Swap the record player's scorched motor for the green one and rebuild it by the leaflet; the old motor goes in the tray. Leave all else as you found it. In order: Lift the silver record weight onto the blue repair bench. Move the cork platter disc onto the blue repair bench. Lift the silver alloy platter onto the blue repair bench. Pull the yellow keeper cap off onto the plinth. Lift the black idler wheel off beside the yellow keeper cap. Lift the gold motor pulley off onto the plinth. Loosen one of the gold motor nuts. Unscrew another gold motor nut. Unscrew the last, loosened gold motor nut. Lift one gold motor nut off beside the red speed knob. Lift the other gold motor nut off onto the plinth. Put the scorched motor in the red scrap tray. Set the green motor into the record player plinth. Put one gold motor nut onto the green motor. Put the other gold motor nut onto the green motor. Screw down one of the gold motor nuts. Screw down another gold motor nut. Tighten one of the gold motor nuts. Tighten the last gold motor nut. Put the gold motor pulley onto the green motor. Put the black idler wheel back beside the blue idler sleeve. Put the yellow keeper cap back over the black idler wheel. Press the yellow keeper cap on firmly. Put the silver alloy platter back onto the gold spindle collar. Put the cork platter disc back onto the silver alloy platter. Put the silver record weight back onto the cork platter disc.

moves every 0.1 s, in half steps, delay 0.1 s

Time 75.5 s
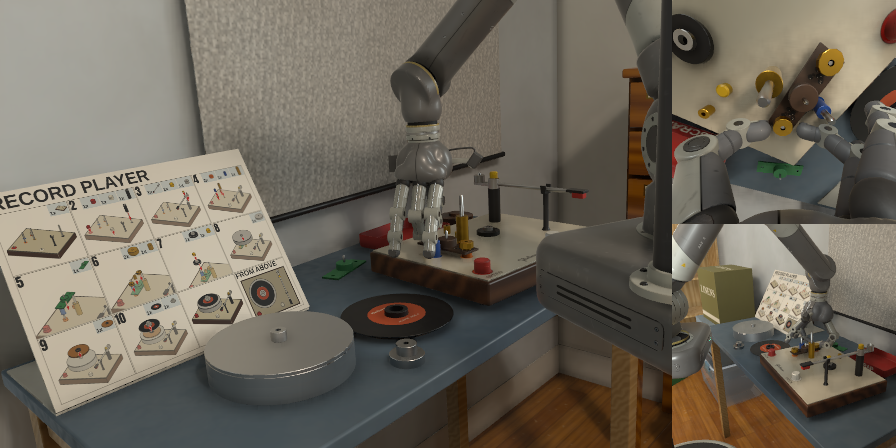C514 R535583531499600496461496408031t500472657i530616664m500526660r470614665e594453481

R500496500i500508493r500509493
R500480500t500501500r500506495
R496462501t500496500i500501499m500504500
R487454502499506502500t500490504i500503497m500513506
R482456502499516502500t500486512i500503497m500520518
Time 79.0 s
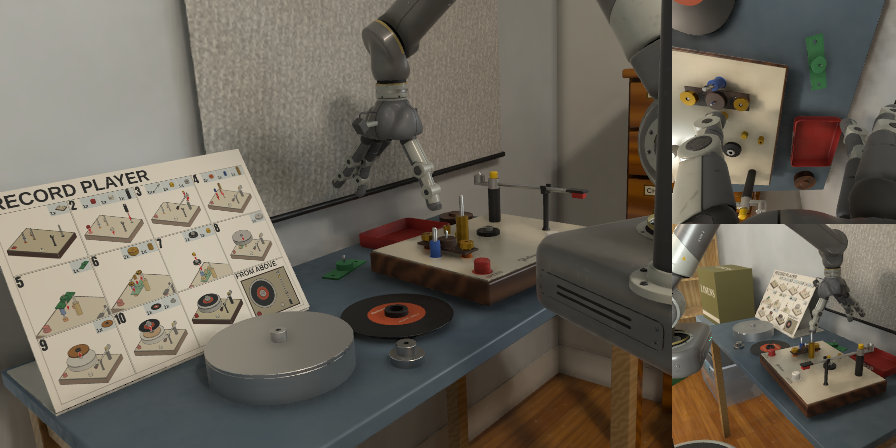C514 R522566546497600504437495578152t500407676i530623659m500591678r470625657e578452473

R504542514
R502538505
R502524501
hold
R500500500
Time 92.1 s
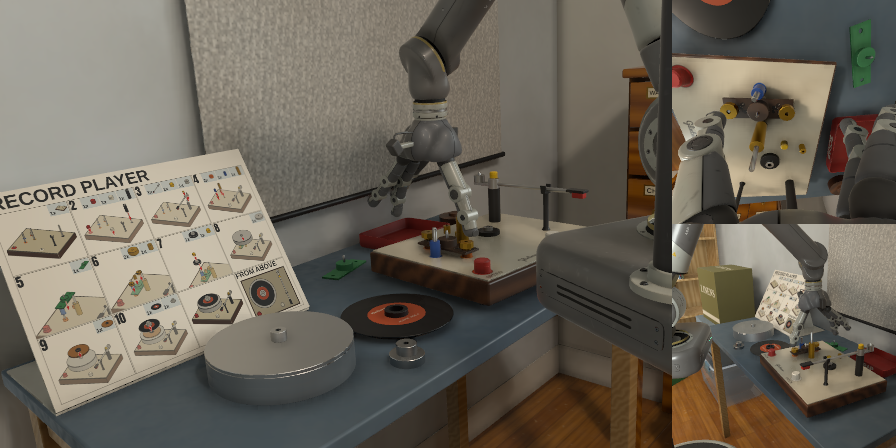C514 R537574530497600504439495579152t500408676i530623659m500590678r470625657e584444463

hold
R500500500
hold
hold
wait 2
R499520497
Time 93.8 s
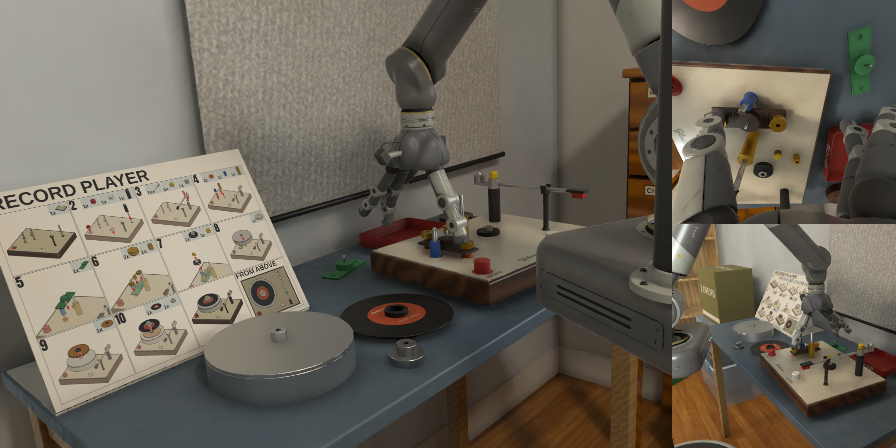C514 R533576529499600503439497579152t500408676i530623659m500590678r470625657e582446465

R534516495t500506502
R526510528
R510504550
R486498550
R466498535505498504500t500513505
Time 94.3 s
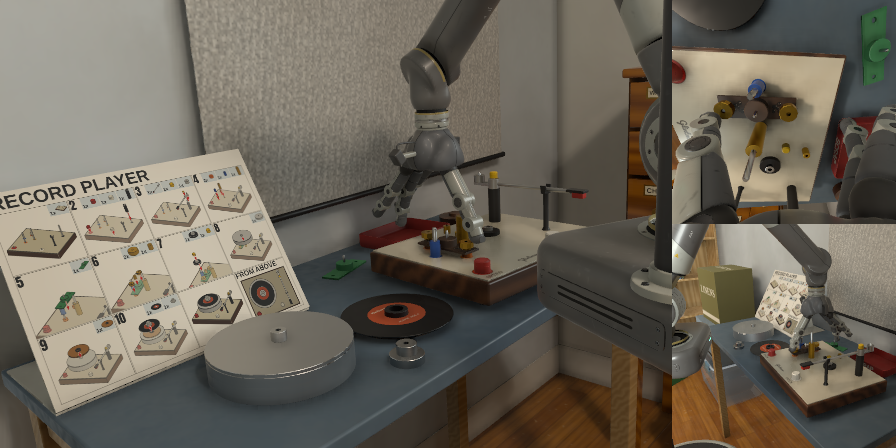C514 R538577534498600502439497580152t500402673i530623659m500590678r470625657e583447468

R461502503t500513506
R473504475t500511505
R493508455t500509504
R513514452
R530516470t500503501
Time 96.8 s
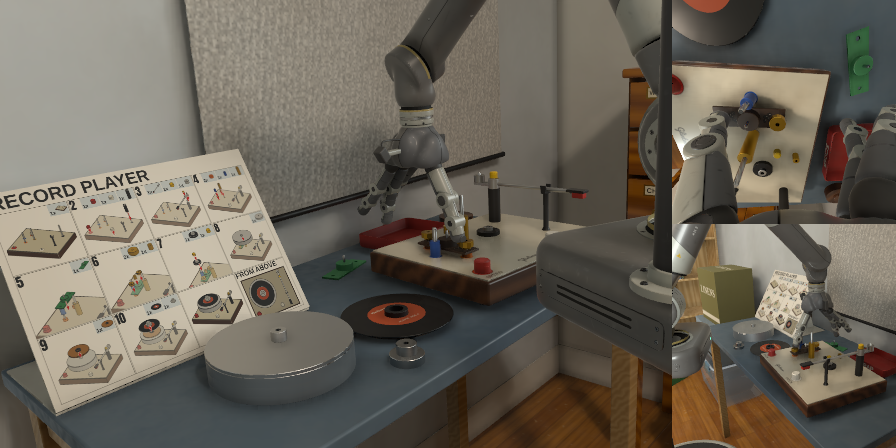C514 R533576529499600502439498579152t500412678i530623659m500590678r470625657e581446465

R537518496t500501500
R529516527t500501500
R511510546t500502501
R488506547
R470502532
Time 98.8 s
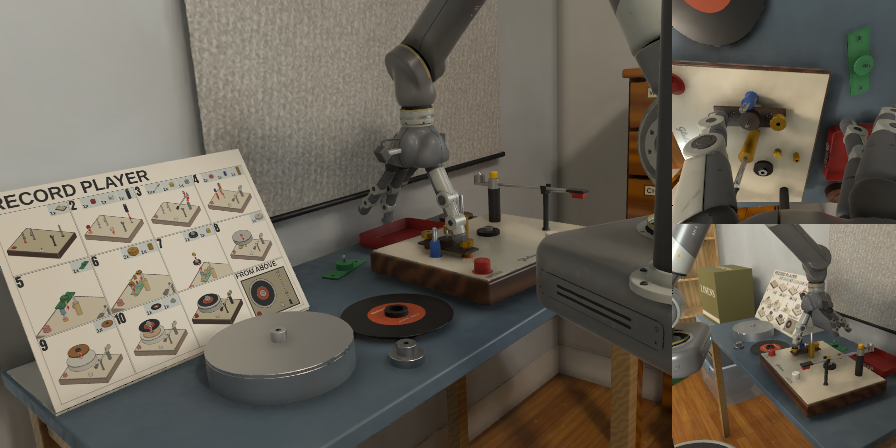C514 R533575529499600502439497579152t500411678i530623659m500590678r470625657e581446465

R526518505t500503501
R518518510t500502501
Rt500503501
hold
hold
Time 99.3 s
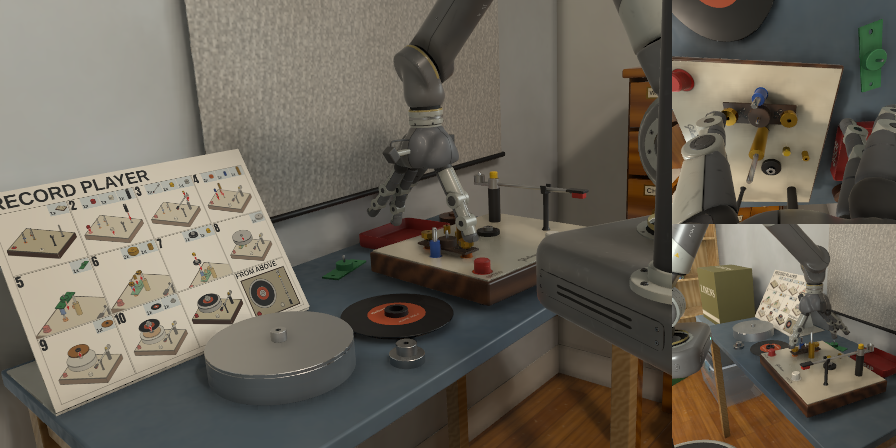C514 R536576529499600501440499580152t500407676i530623659m500590678r470625657e582446466

R504512501
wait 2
R510510519
R511510534
R495506538t500506502e507506517
R475504529
R469504504
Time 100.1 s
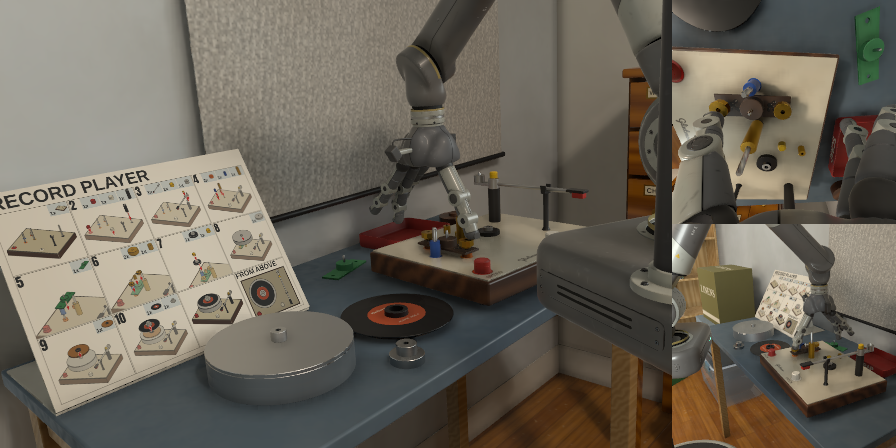C514 R536576535499600501440498580152t500405675i530623659m500590678r470625657e582448470

R473504475t500508503
R492506457
R513512452
R528516470t500502501
R534516495t500501501
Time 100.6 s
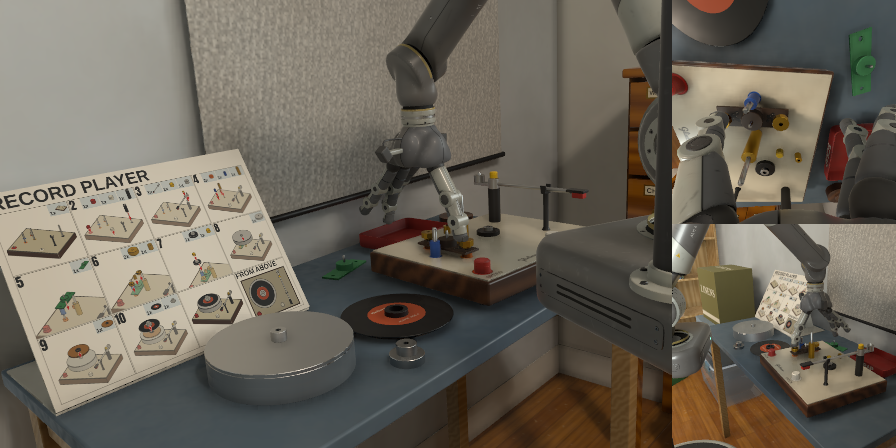C514 R535575528499600502439498579152t500411677i530623659m500590678r470625657e583445465

R525514524t500500501
R513512543t500500501
R488506545
R470500532
R465500503t500508504
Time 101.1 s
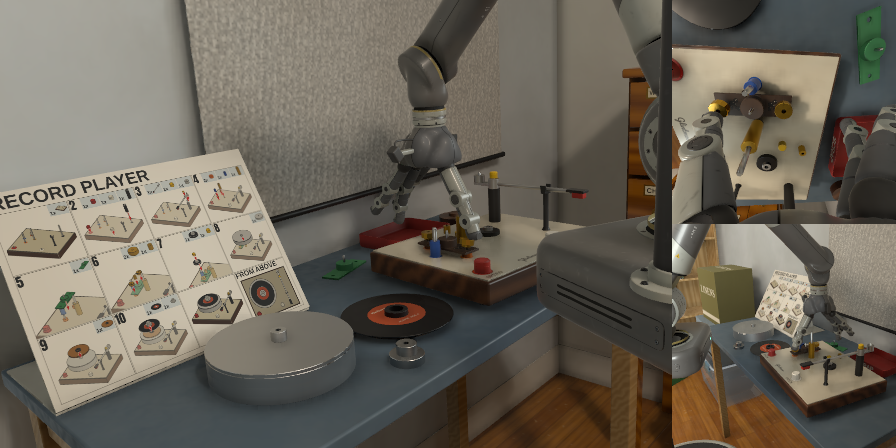C514 R536576535498600502439497579152t500404675i530623659m500590678r470625657e582448469

R473504475t500508503
R494506458
R510512453
R523516476
R527522495t500496499
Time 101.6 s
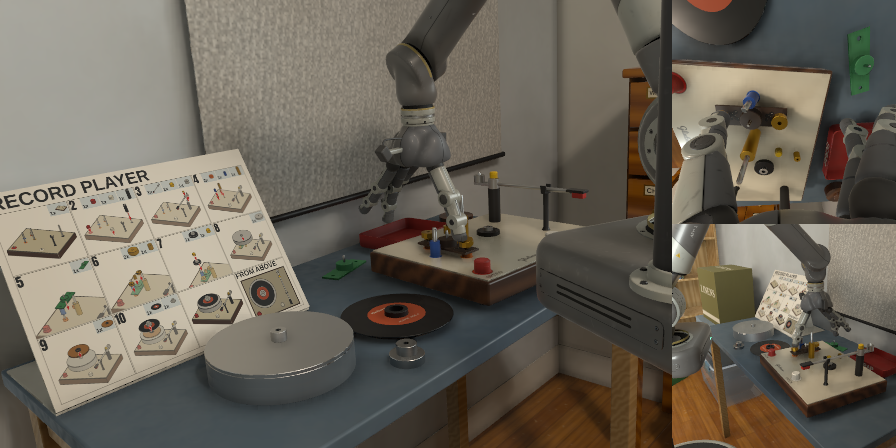C514 R534575530499600503438497578150t500417679i530623659m500590678r470625657e582446465

R520524503t500491497
Rt500488496
Rt500486495
R516522497t500484494
Rt500483492
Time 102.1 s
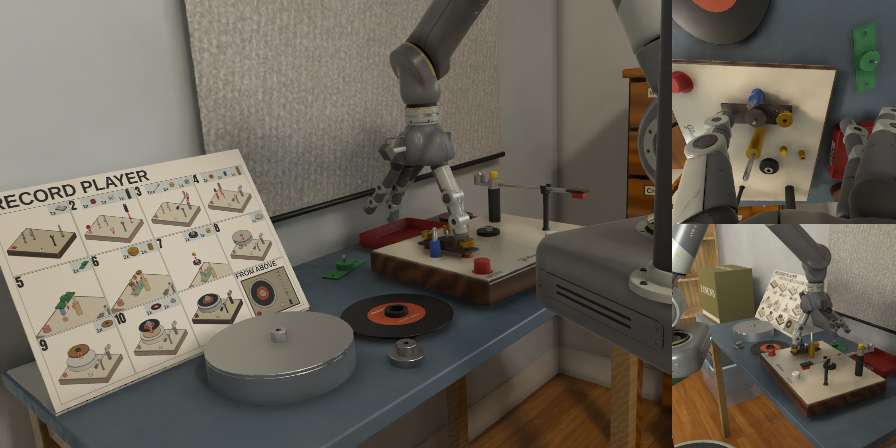C514 R535575530499600501440499580149t500418680i530623659m500590678r470625657e582446466

Rt500481491
Rt500479490
Rt500479490
Rt500479491
Rt500479491
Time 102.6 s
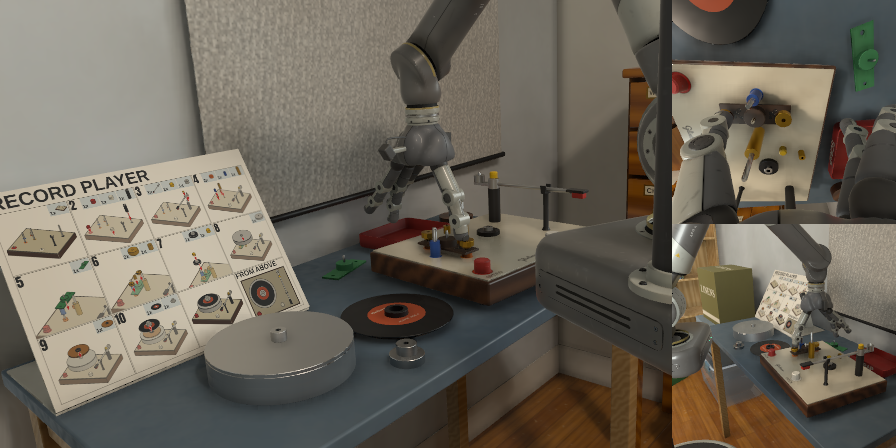C514 R535575531498600501441498580152t500414678i530623658m500590678r470625657e583446466

Rt500481491
Rt500497498
R498500499t500502501
R498500499t500505503
Rt500507504
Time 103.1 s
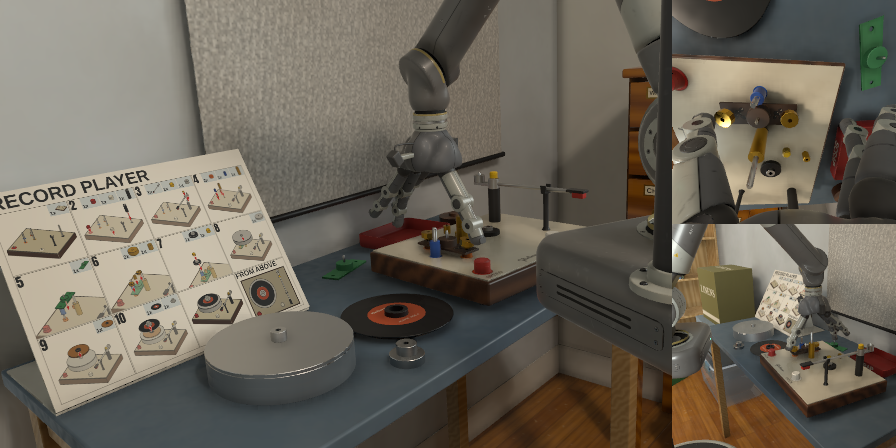C514 R537578530497600504439495579152t500396670i530623658m500590678r470625657e584446465

R496500501t500509505
R495502502t500511506
Rt500512506
Rt500514507
R499504504t500515507
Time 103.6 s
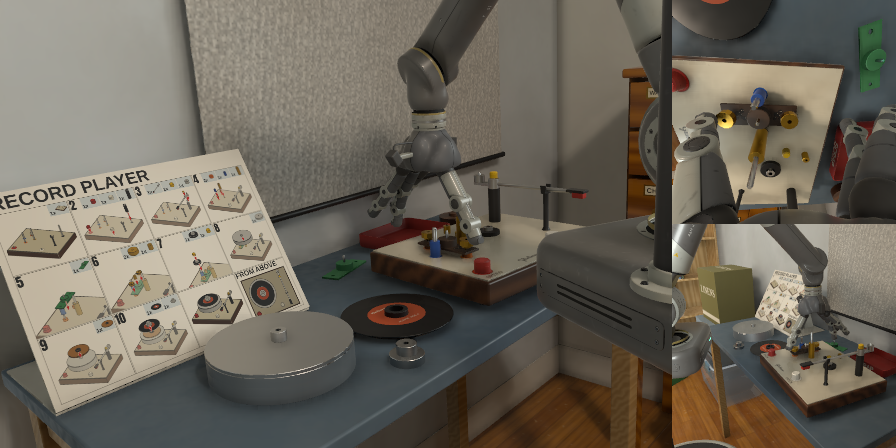C514 R536577529498600503439496579152t500399672i530623658m500590678r470625657e583446465

Rt500516508
R498504506t500517508
Rt500518508
Rt500519508
Rt500520508
Rt500521508
Rt500521508
R495506509t500522508
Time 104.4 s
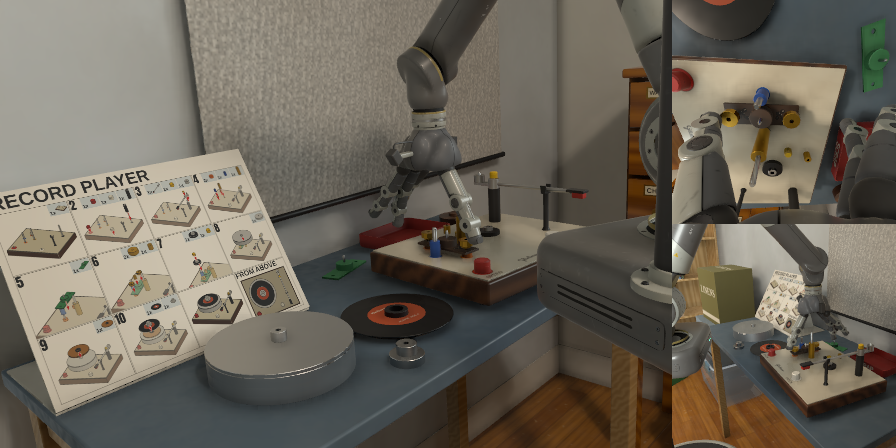C514 R537577528499600502439498579152t500403674i530623658m500590678r470625657e583446465

Rt500522508
Rt500523508
hold
Rt500523508
Rt500524509
hold
Rt500525509
R494496511
R494478511t500526509
R496466505507496505500t500508503m500492500
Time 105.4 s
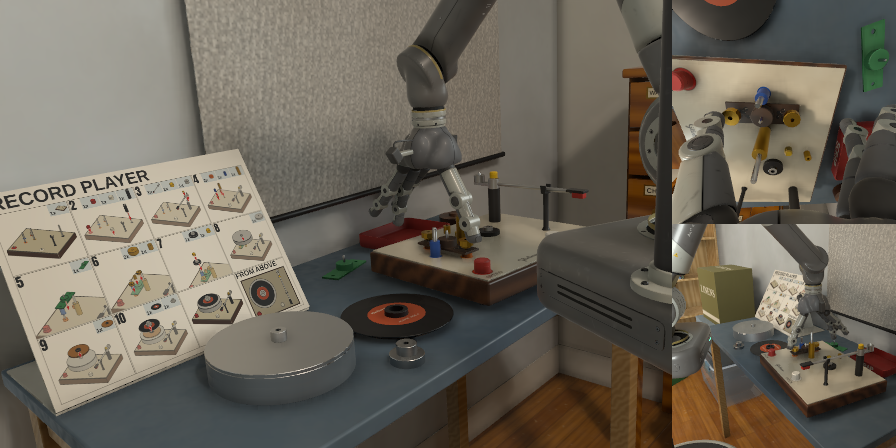C514 R537574529498600502439497579150t500417680i530623658m500590678r470625657e584445464

R505466493505490504500t500492497m500488500
R511470487503480503500t500486495m500489500
R510484489500472500500t500490496m500490499
R507492492500470500500m500489500
R508496490500470500500m500489500
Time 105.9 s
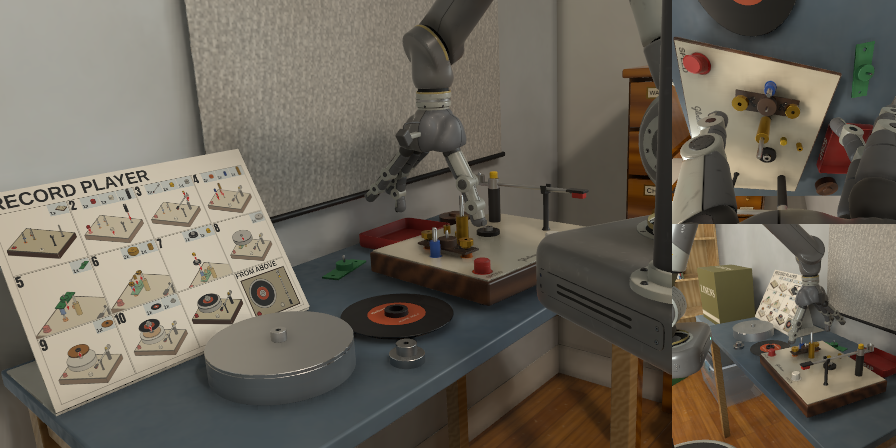C514 R538568527496600504424495565141t500408676i530623658m500572678r470625657e587442458

R511496487500470500500m500488500
R511498487500468500500m500489500
R511498487498468499500m500489500
R512498485499470497500m500488500
R512498485501470498500m500488500
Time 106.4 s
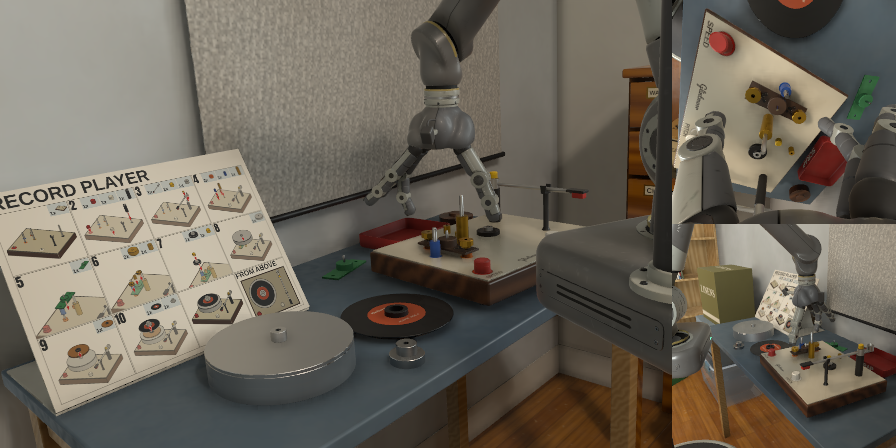C514 R541567523496600502408495539124t500407676i530623658m500555678r470625657e590441456

R511496487500468500500m500488495
R511496487500468500500m500488488
R512498485498470499500m500487483
R512498485498470499500m500489487
R511498487500470500500m500490493
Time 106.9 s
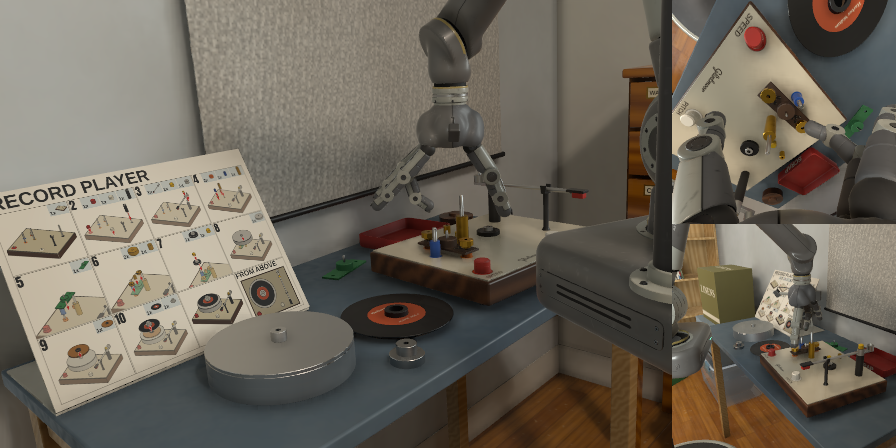C514 R544567519496600501401495510103t500407676i530623658m500534662r470625657e592439452

R509498486500468500500t500504501i500501499m500499500r500500501
R510498484500468500500t500519505i500499501m500488495r500495504
R510498489501470498500t500507500i500502498m500495500r500499500
R510500491501470498500t500507498
R508510490498474499500t500510497
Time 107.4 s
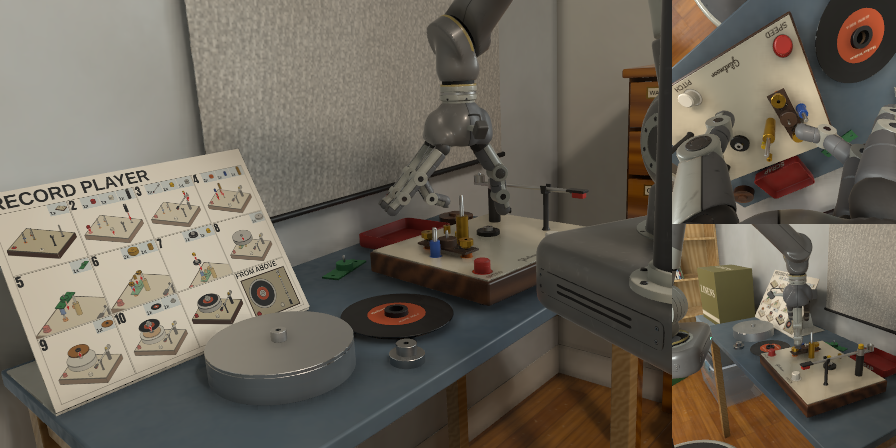C514 R547566516496600500402496480083t500418677i530622659m500525660r470619662e594438449

R508522490498480499500t500518498
R507534492500488500500t500522499
R504540495t500520500
R501532498t500517500
Rt500512499
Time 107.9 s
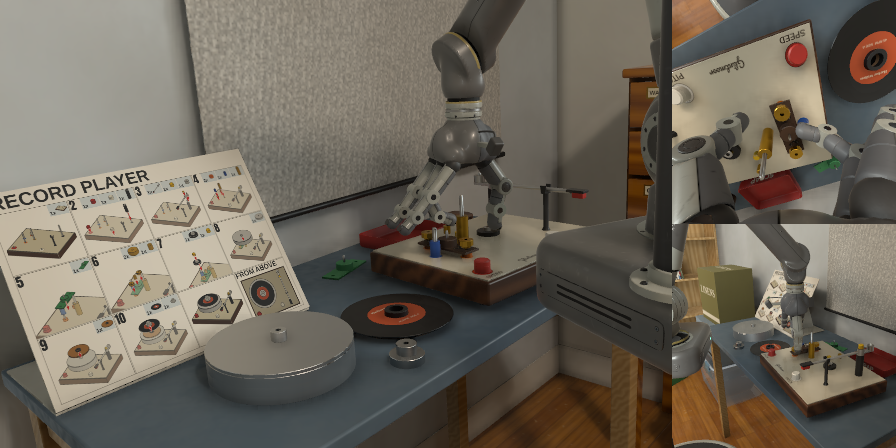C514 R548575514496600499405496470057t500445676i530622659m500525660r470619662e593440454

Rt500506500
Rt500500501
Rt500496501
Rt500493500
Rt500492500
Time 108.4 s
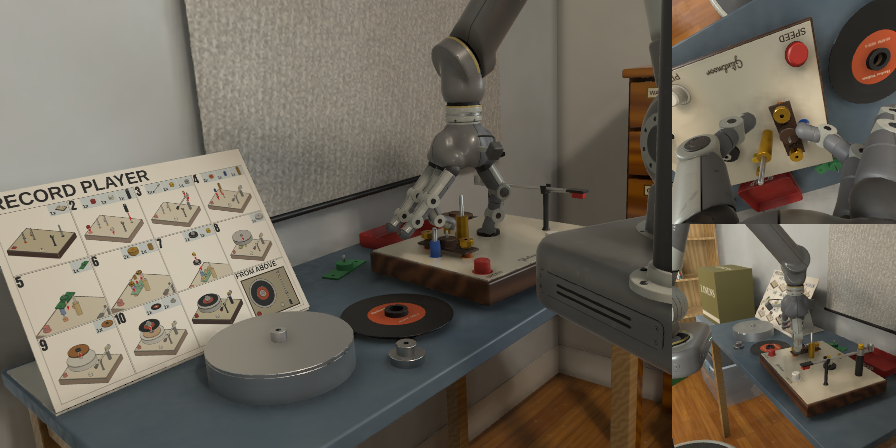C514 R548575514496600499405496470054t500447676i530622659m500525660r470619662e593440454

R503500499t500486501i500502498m500494498r500505495
Rt500504501i500499501m500481491r500502498
Rt500492499i500503498m500501500r500506495
Rt500498499
Rt500497499
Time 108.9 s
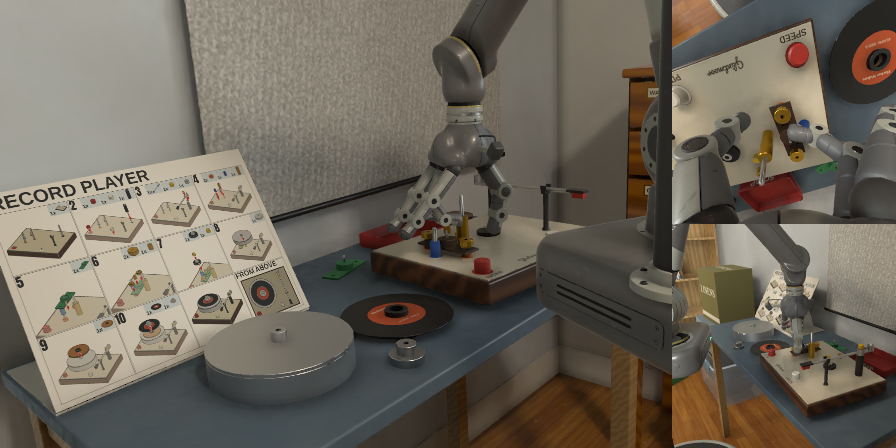C514 R548575514496600499405496470061t500438676i530623659m500522659r470623659e593440454

Rt500501499
hold
Rt500499500
Rt500501500
Rt500503500
Rt500504500
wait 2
Rt500502500
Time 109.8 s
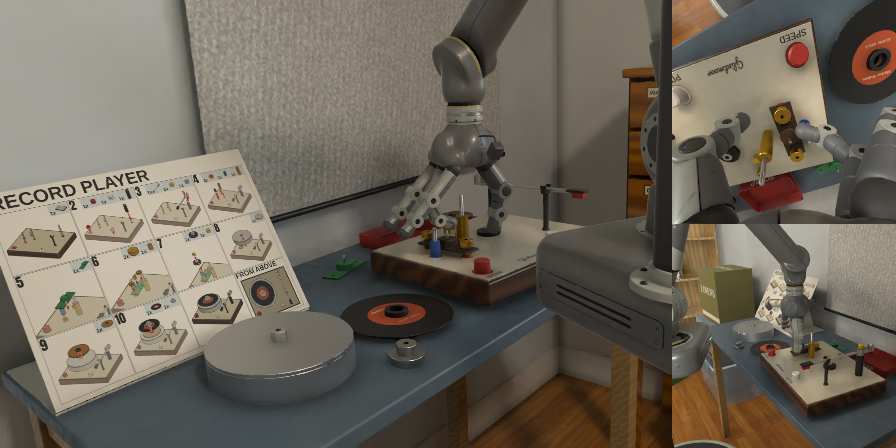C514 R548575514496600499405496470059t500443676i530624658m500525660r470625657e593440454

hold
Rt500497500
Rt500503501i500499501m500487494r500498502
Rt500492500i500501499m500501500r500500499
Rt500499500m500503501
hold
Rt500500499r500503497
Rt500506500i500502498m500506506r500503497
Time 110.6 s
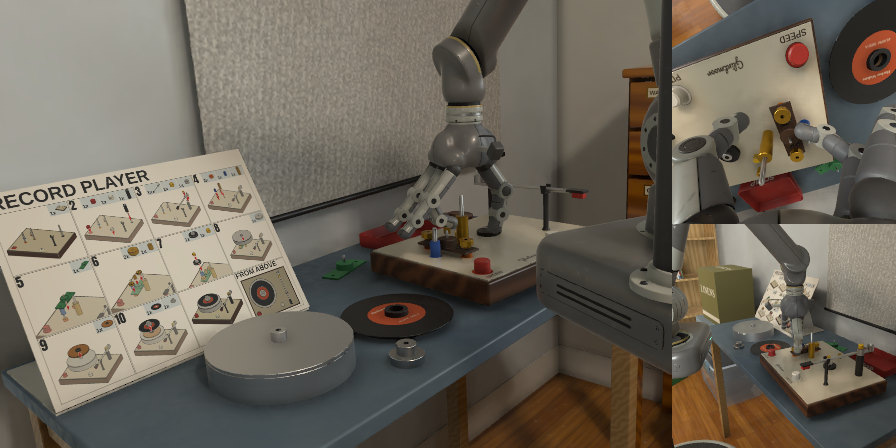C514 R548575514496600499405496470060t500441676i530623659m500524659r470620661e593440454

Rt500501500m500529517r500503497
Rt500491500m500538517
Rt500484500i500503497m500536510r500503497
Rt500477500m500532503r500506494
Rt500474500m500529500
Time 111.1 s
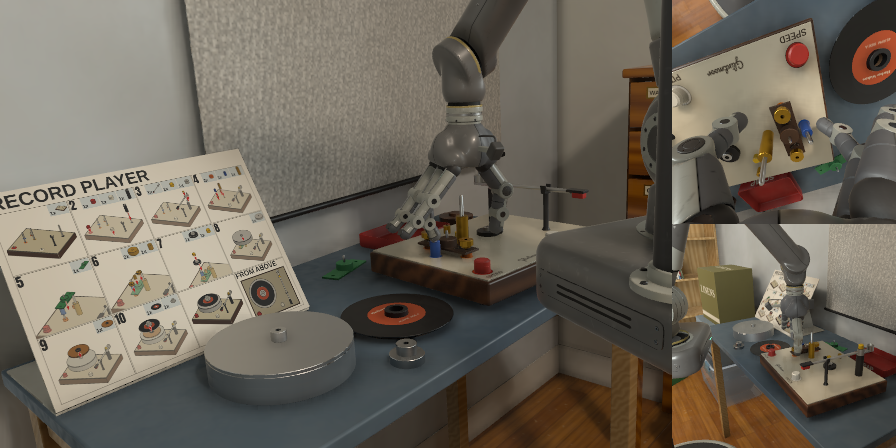C514 R548575514496600499405496470111t500431676i530622659m500565678r470618663e593440454

Rt500480500m500519500r500507494
Rm500510499
Rt500497500r500504497
Rt500500499i500503498m500499500r500503497
Rt500509499m500490500
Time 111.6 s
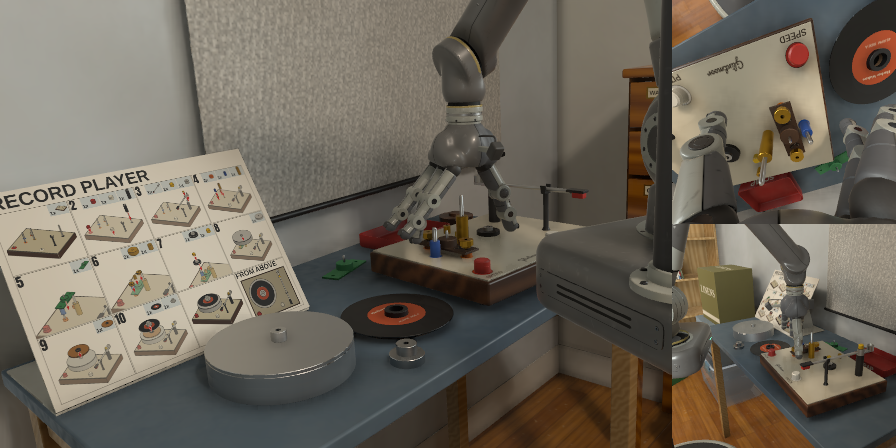C514 R548575514496600499405496470152t500409677i530622659m500590678r470623658e593440454

Rt500510499m500488500
Rt500510499m500489499
Rt500509499m500489499
Rt500508500m500489500
Rt500507500m500488500
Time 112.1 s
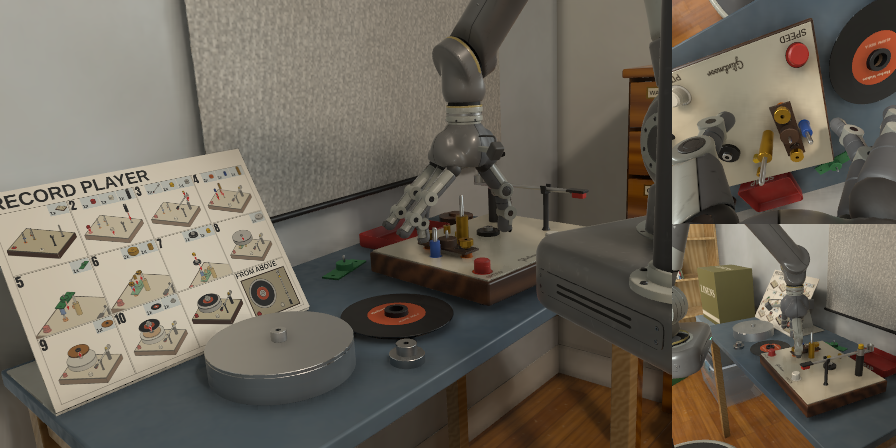C514 R548575514496600499405496470126t500423676i530625657m500572678r470625657e593440454

Rt500506500m500487500
Rt500507500m500488500
Rt500508499m500488500
Rt500508499m500488500
Rt500509500m500488496
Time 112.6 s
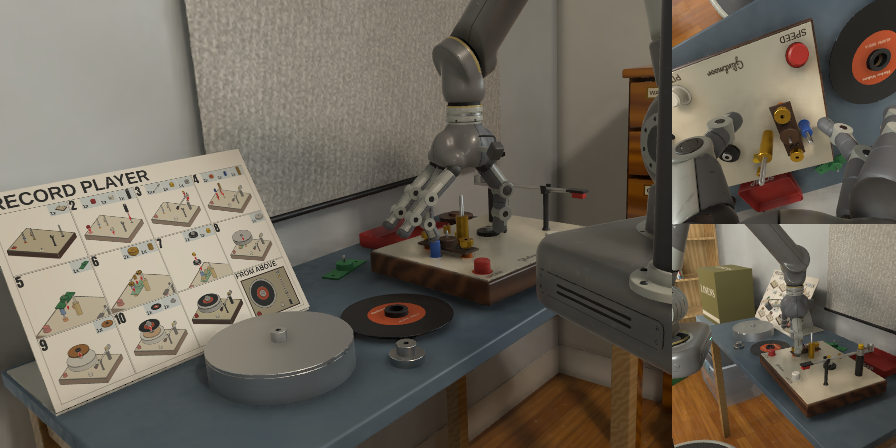C514 R548575514496600499405496470098t500433676i530625657m500554678r470625657e593440454

Rt500509500m500488490
Rt500510500m500487483
Rt500510500m500489487
Rt500510500m500489493
Rt500512493m500491498
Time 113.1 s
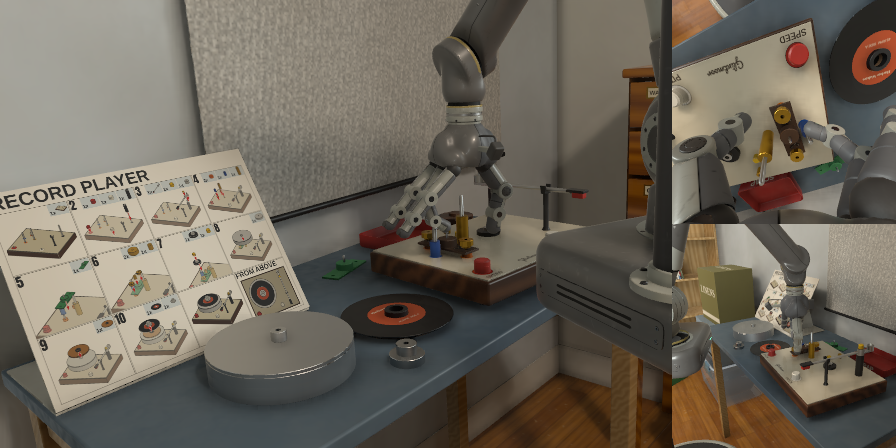C514 R548575514496600499405496470064t500446676i530625657m500533661r470625657e593440454

Rt500512488m500494499
Rt500512484m500496499
Rt500512488
Rt500509493m500499500
Rt500507497
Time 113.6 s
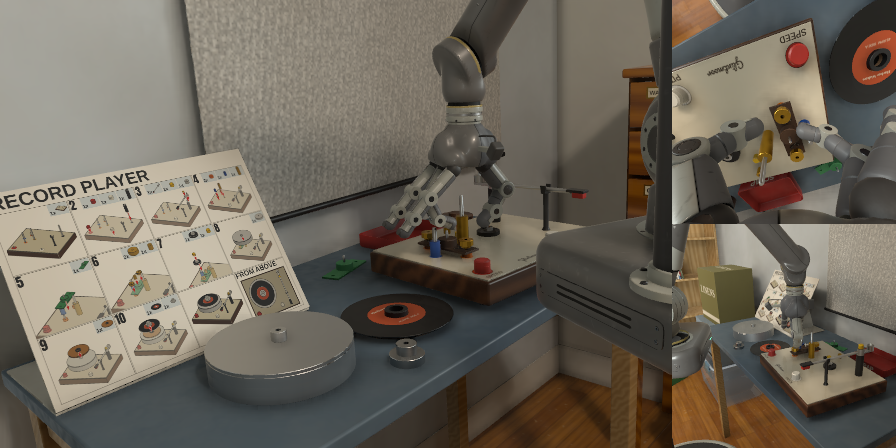C514 R548575514496600499405496470037t500466659i530625657m500525660r470625657e593440454

Rt500505500
Rt500494503m500498499
Rt500503501m500499500
hold
Rm500501501
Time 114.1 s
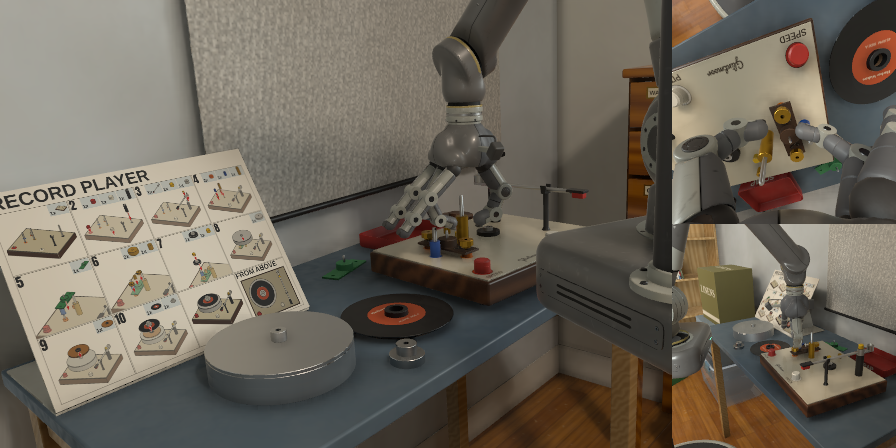C514 R548575514496600499405496470032t500469659i530625657m500524660r470625657e593440454

Rm500501500
hold
hold
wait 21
R500512500
R501524498
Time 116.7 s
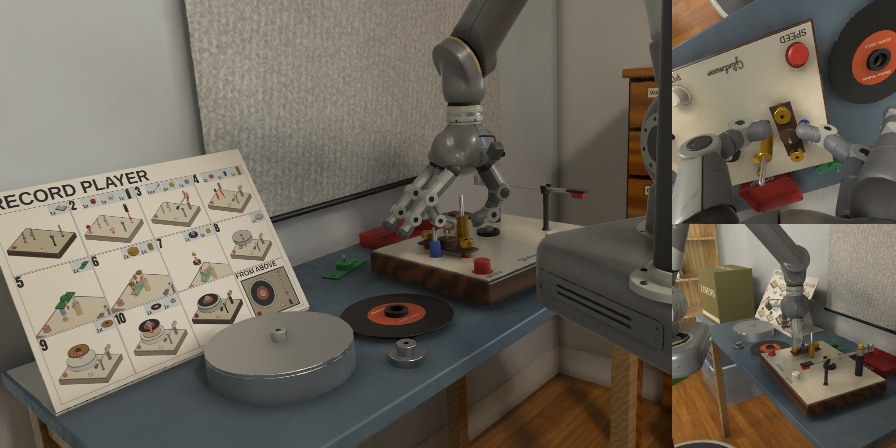C514 R548576514496600499405496470029t500473658i530625657m500525660r470625657e593440454

R501528498
R499524497t500504500m500496500
R499514497m500495500
R500506500t500504499m500495500
Rt500504499m500495500
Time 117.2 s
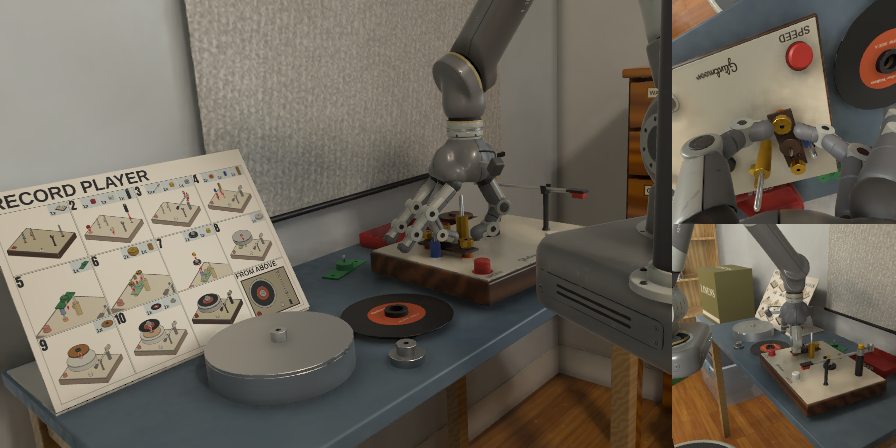C514 R548581513496600499405496470022t500476658i530625657m500521660r470625657e592441458

Rm500495500
Rt500498500m500495500
Rt500499500m500499500
Rt500502499i500498502m500497498r500498502
Rt500503498i500494505m500497497r500493506
Rt500505498i500493506m500495498r500493506
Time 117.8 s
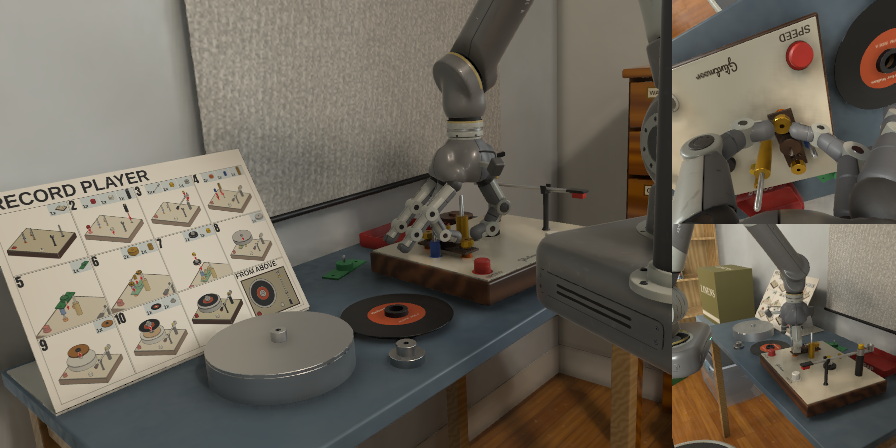C514 R548581513496600499405496470018t500476658i530624658m500517660r470624658e592441458

Ri500492506m500494498r500492506
R500498500i500492506m500493497r500492506
R500486500t500505498i500492506m500492496r500492506
R503474499t500506498i500492505m500491496r500492505
R511472487t500507497i500492505m500490495r500492505
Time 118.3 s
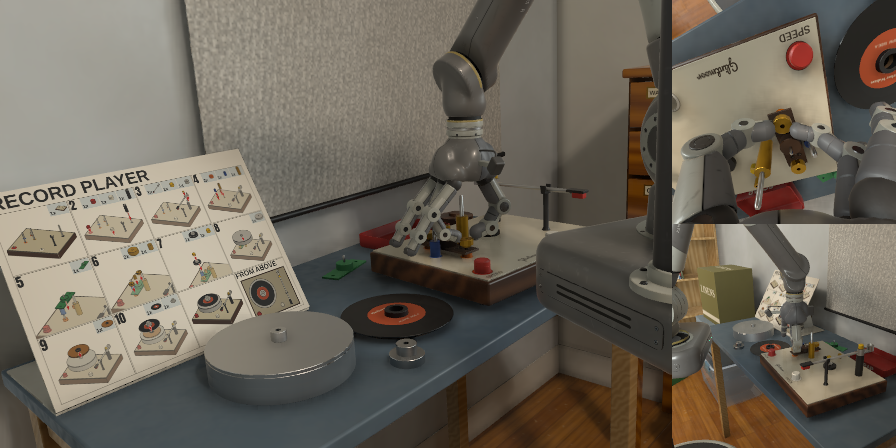C514 R548579513496600499405496470017t500477658i530612667m500517660r470612667e593440456

R521482476i500492505m500489495r500492505
R532504465i500492505r500492505
R536524460i500492504r500493504
R527534471
R514536486i500495502r500497501
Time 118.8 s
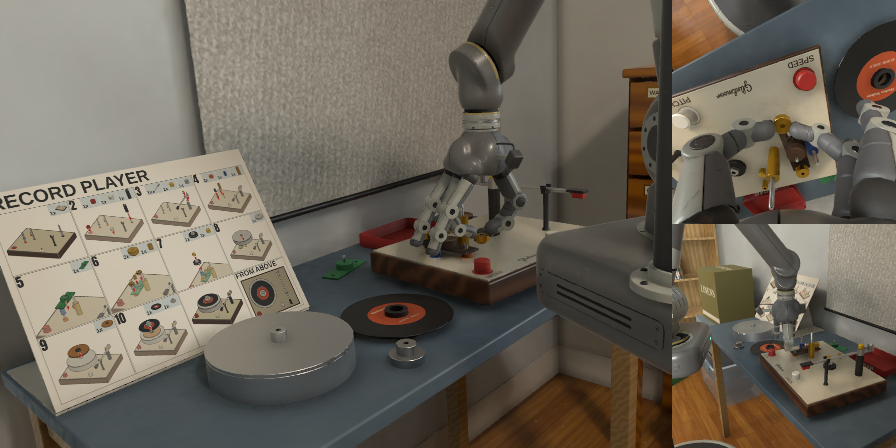C514 R556580505496600499405496470017t500477658i530598675m500517661r470599675e595438449

R506530496
R501520498t500505498m500492496
R501510498t500502499i500501500m500497499r500501500
R500504500t500499500m500501500
Rt500498500m500502500r500501500
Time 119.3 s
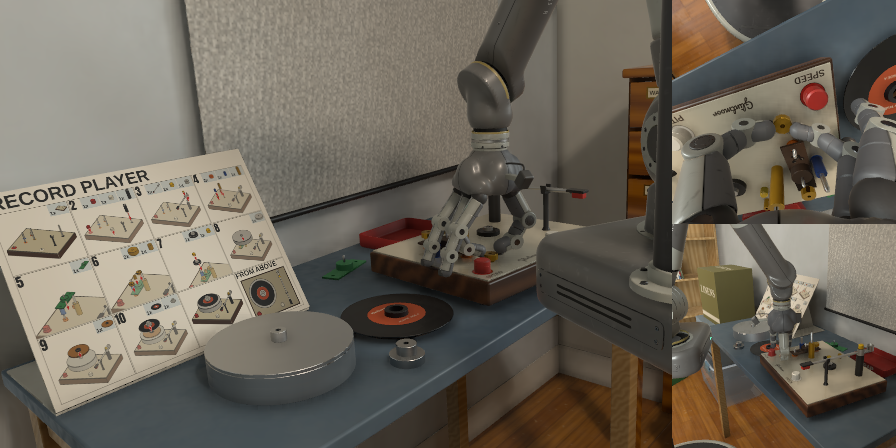C514 R557585504496600499405496470018t500477658i530597675m500518660r470599675e594439453

Rt500496500m500504500
Rt500495500m500505500
Rt500495500i500513492m500506500r500512493
R500500500t500498500i500517490r500515491
Rt500500499i500521486r500515490
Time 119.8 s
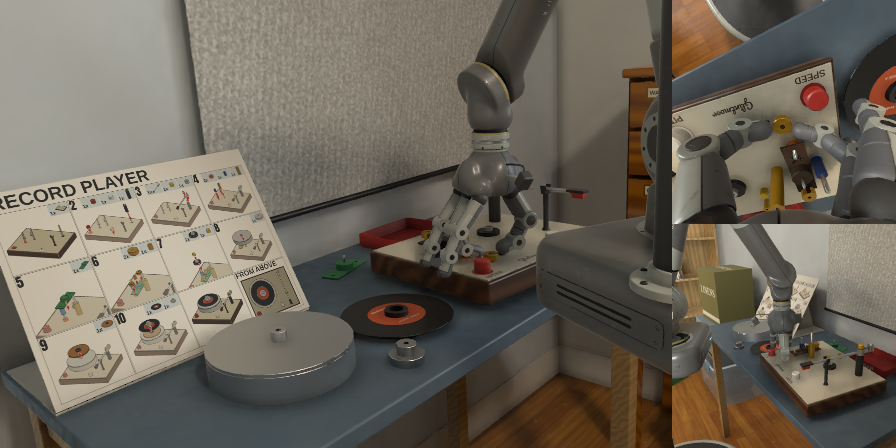C514 R557585504496600499405496470029t500472658i530607670m500524660r470609670e594439453

R500496500t500501500i500514490r500511491
R500480500i500510492r500510492
R499462502r500509493
R494442506i500504497
R486428516r500502498
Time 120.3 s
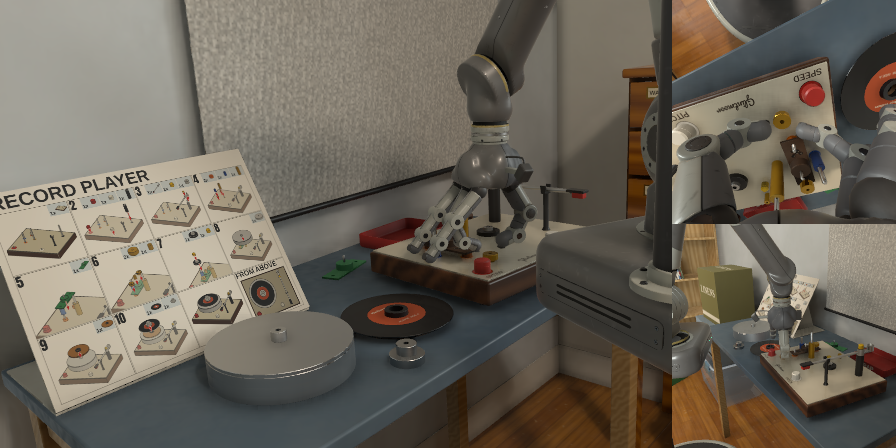C514 R556579504496600499405496470030t500472658i530623658m500525661r470624658e595438446

R470430538498494499500
R454442558498488499500
R445452572498486499500r500503497
R440456574500486500500r500504496
R440462572500484500500
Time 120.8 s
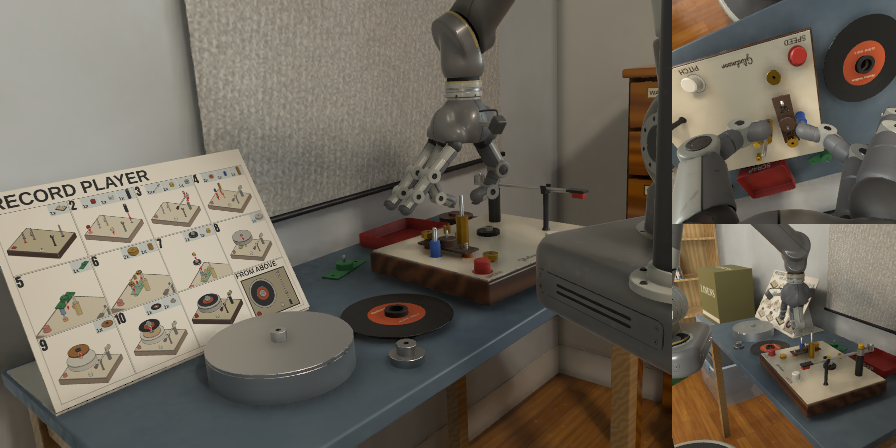C514 R545562518496600498408496462030t500472658i530625657m500525661r470622660e593439452

R445472565500486500500
R460506547502492501500
R477538528502496501500
R492558512
R499562504
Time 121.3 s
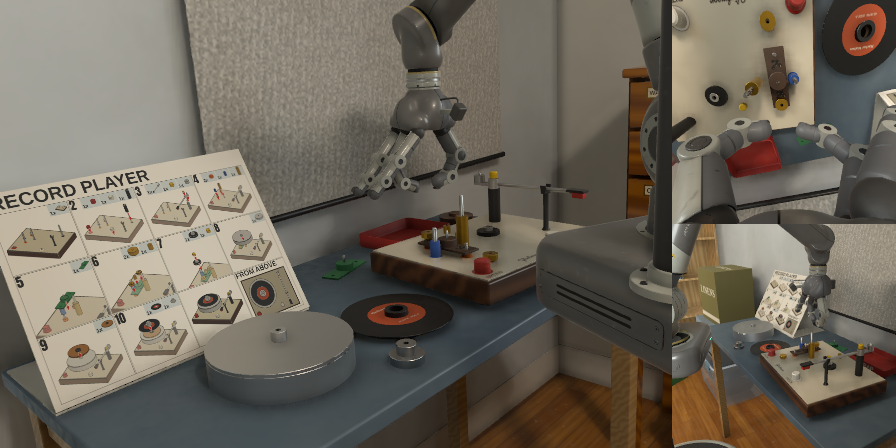C514 R535563531497600498411496454030t500472658i530625657m500525661r470622660e589445467

R501554498
R501542498
R503524499
hold
hold
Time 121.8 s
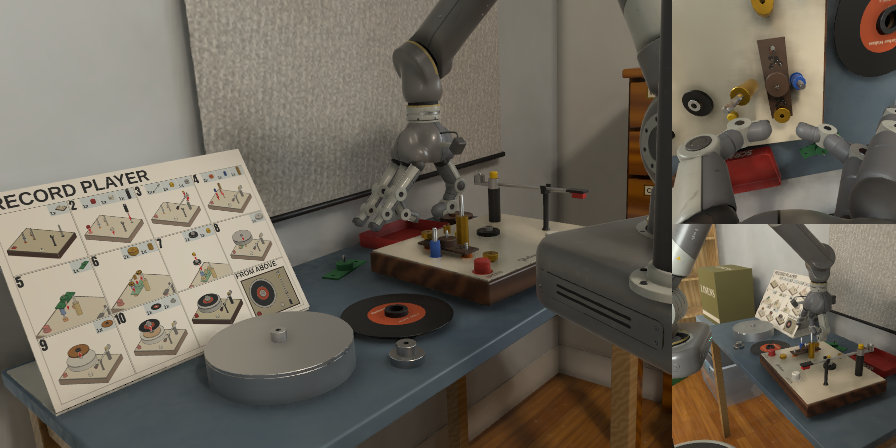C514 R535575531497600498411496454030t500472658i530625657m500525661r470622660e588448471

hold
hold
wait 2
R498512499
R499524497
R499528497
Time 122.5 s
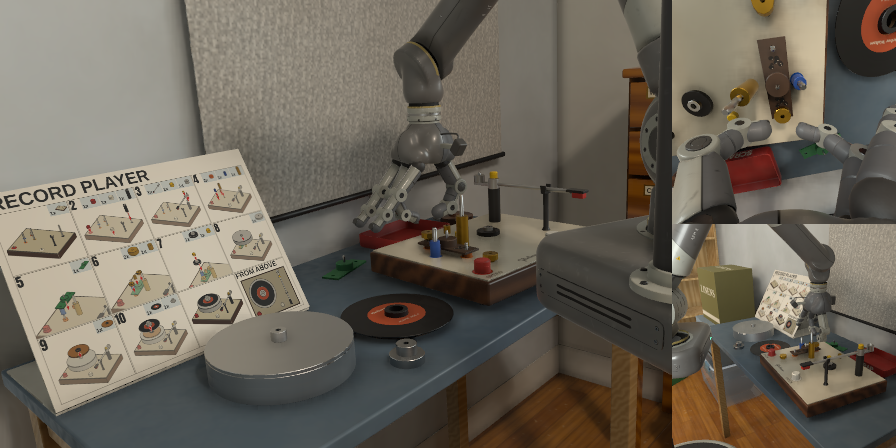C514 R535577531497600498411496454030t500472658i530625657m500525661r470622660e588448472

R501524498t500504500m500495500r500503497
R501516498t500505500
R500508500m500494500
Rt500504500m500494500
Rt500498500m500494500
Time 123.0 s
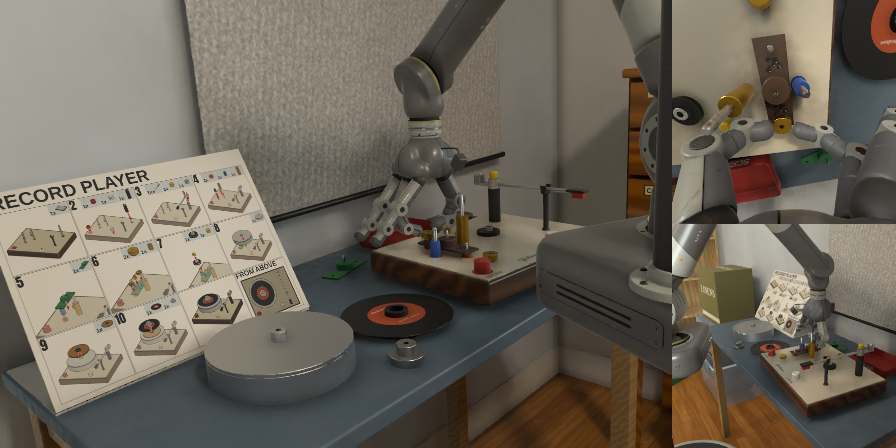C514 R535581531497600498411496454019t500476658i530625657m500519661r470621660e587450474

Rm500494500
Rt500501499i500499501m500497498r500503497
Rt500504498i500496503m500497497r500501499
Ri500495505r500499501
Rt500505498i500495504m500495498r500499501
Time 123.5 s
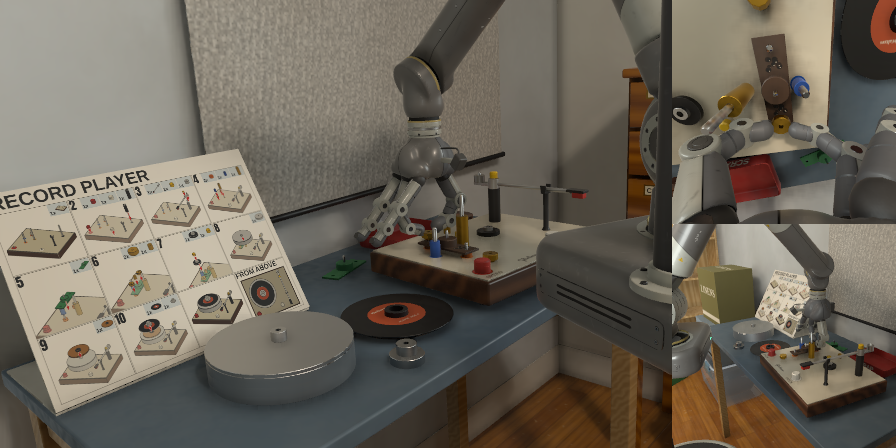C514 R535581531497600498411496454018t500476658i530621660m500517660r470619662e587450474

Rt500505499i500492506m500494498r500498501
R500498500i500492506m500493498r500497502
R500486500t500506498i500492506m500492497r500496503
R499474502i500492505m500491496r500492506
R495470515t500507497i500492505m500490495
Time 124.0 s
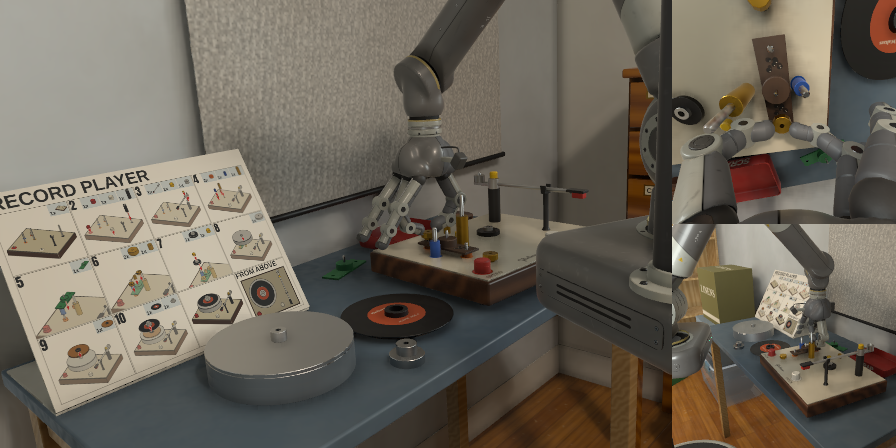C514 R534578531496600499411496454017t500476658i530610668m500517661r470614666e588449472

R489478532i500493504m500489495r500493504
R485502543i500492505m500489494r500496503
R484524545i500493504r500495503
R489536530
R497538514t500508496i500497501r500499500
